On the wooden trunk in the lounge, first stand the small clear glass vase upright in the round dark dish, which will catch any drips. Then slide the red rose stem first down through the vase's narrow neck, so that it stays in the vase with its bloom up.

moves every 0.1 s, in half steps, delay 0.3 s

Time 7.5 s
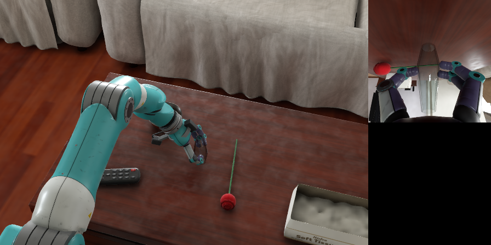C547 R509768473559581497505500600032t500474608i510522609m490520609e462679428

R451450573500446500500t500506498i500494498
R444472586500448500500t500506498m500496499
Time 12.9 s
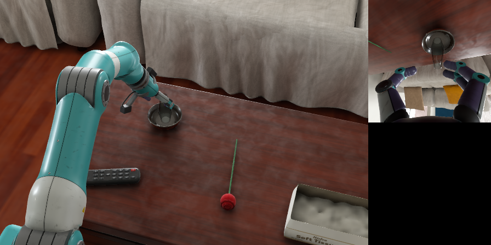C547 R483747498531591527421509561036t500475609i510525610m490525610e454665426

R573498424476478515500t500501500i500497500
R575504424477480513500t500501500i500498500m500498500
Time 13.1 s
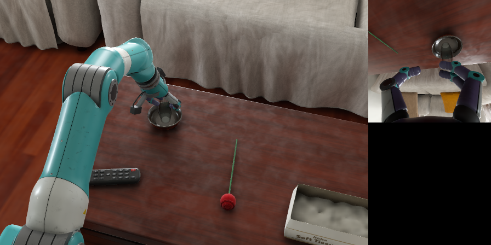C547 R487746493527594522417511555029t500478608i510521610m490521610e456664424

R573508424479482513500t500498499
R573514424481482512500t500501499i500497499m500497499
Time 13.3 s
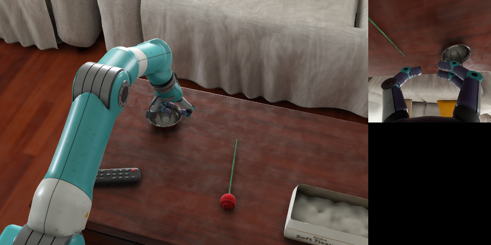C547 R495745485520597515412511546025t500480608i510519609m490519609e462661421

R571522426483482512500i500499499m500499499
R572530428485484512500t500502501i500500499m500500499
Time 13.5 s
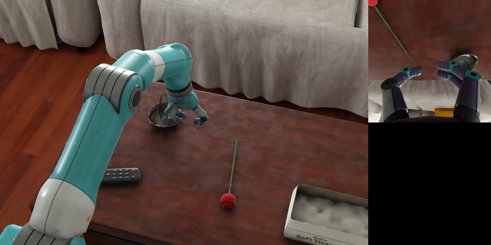C547 R502746476514599509408510539023t500480608i510518609m490518609e468660419

R568538431485484510500i500501500m500501500
R561550438485484510500
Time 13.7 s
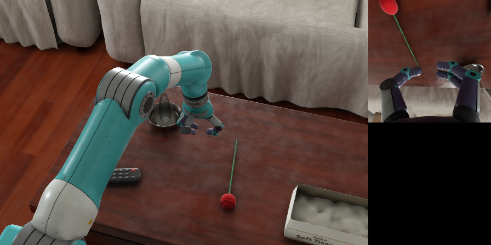C547 R512748466508600502405507531022t500480608i510517609m490517609e476662415

R548558452487488510500
R530552470493492507500
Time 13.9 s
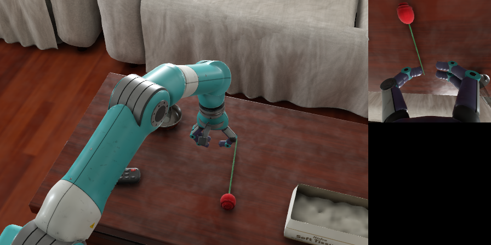C547 R517751460504600499404504526022t500481608i510517608m490517609e479663414

R514538486
R503520496
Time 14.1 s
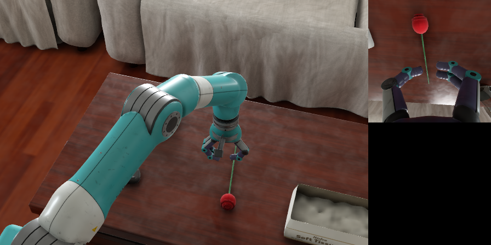C547 R524758453500600493402501520022t500481609i510517609m490517609e487672412

hold
hold
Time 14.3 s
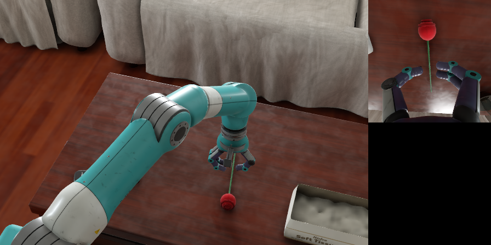C547 R526762451498600492402500518022t500481609i510517609m490517609e488674412

hold
hold
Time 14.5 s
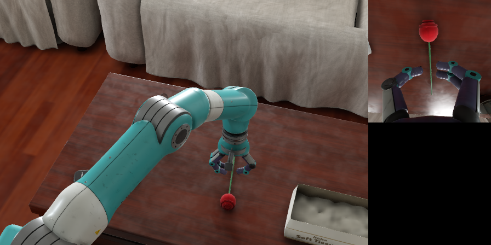C547 R526764451499600492402500518022t500481609i510517609m490517609e489676412

hold
hold
R500510500
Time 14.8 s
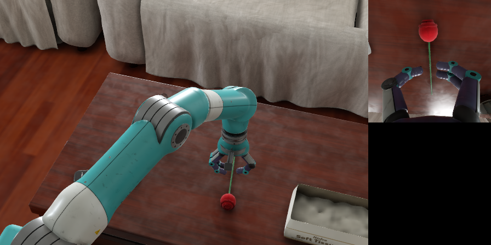C547 R526763451499600492402500518022t500481609i510517609m490517609e489675412

R502522498t500501499
R502540498t500503499i500499500m500499500
R499552496i500498500m500498500
R499550496t500502499i500499500m500499500
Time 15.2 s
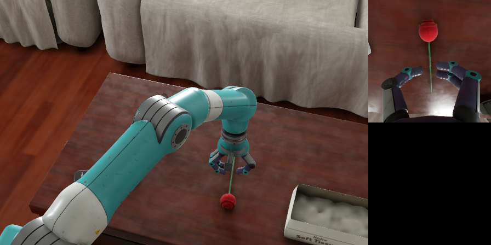C547 R526764451499600492402500518022t500481609i510517609m490517609e489676412

R499538496t500502500i500497500m500497500
R500524498t500503500i500496500m500495500
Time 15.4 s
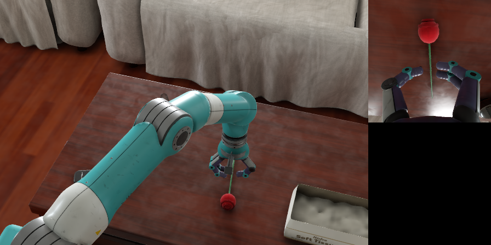C547 R526770451499600492402500518020t500483608i510517609m490517609e490681413

R500512500t500503501
R500506500t500503500i500496500m500495500
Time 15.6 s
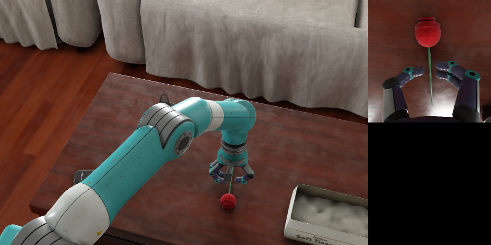C547 R526774450499600492402500518018t500484608i510516609m490516609e490682413

Rt500503500i500496500m500495500
Rt500503500i500496500m500495500
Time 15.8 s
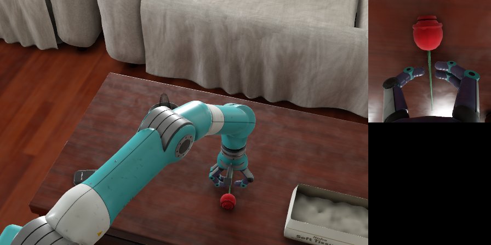C547 R526777450499600492402500518015t500485608i510515609m490515609e490684414

Rt500503500i500496500m500495500
Rt500504500i500495500m500495500
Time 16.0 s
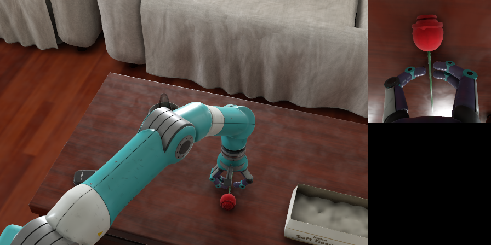C547 R526777450499600492402500518011t500487608i510513609m490512609e490685414

Rt500504500m500495500
Rt500502500i500495500m500499500
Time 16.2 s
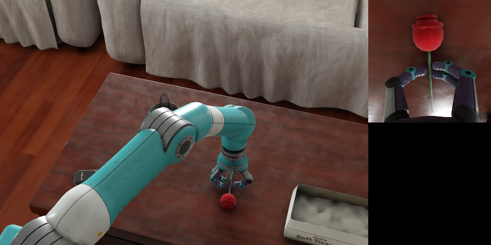C547 R526777450499600492402500518006t500489608i510510609m490508609e490685414

Rt500500499i500501500
Rt500502498i500499499m500498498
